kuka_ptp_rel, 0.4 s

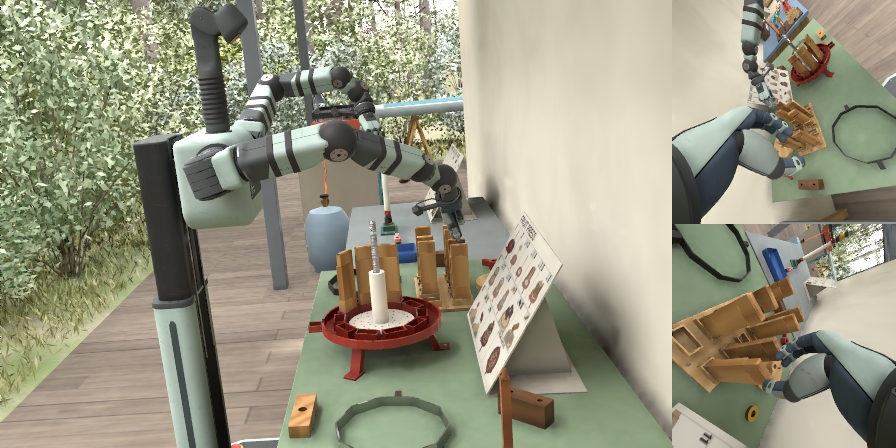R joints 104 5 39 58 2 -34 -96, 636 2 196, 27 0 -96, 1 100 1, 30, tips 13 18 104, 20 60 105, 5 61 105, -8 34 56. L joints 169 59 17 98 51 -55 -116, 426 350 385, 0 0 -100, -36 93 0, 30, tips 12 -18 104, 20 -60 105, 6 -61 105, -8 -34 55. Torso joints 755. Base. Camera 466 -1730 686, -8 97 -24, 99 5 -10

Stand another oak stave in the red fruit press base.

R: PTP_REL {A1 -0.04, A2 0.28, A3 -0.15, A4 0.13, A5 -0.18, A6 -0.01, A7 -0.15}
R: GRIP(30.1)
L: PTP_REL {A1 -0.15, A2 -0.03, A3 0.22, A4 0.12, A5 -0.16, A6 0.11, A7 0.30}
